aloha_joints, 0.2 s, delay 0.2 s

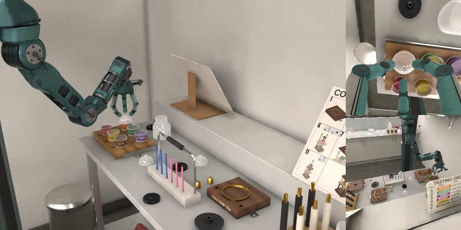R joints -45 31 97 27 -96 146, 386 381 110, 0 1 -100, -1 -100 -1, 40, tips 0 -27 152, 25 14 152, -26 15 152. Torso joints 647. Base. Camera 368 -1299 736, 13 92 -36, 99 -15 -3
[-0.791, 0.538, 1.699, 0.470, -1.669, 2.557, 0.27, 0.000, -0.027, 0.152, 0.025, 0.014, 0.152, -0.026, 0.015, 0.152, 0.647, 0.000, 0.000, 0.000]

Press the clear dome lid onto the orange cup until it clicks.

[-0.791, 0.538, 1.699, 0.470, -1.669, 2.557, 0.18, 0.000, -0.019, 0.152, 0.018, 0.010, 0.153, -0.020, 0.012, 0.152, 0.647, 0.000, 0.000, 0.000]
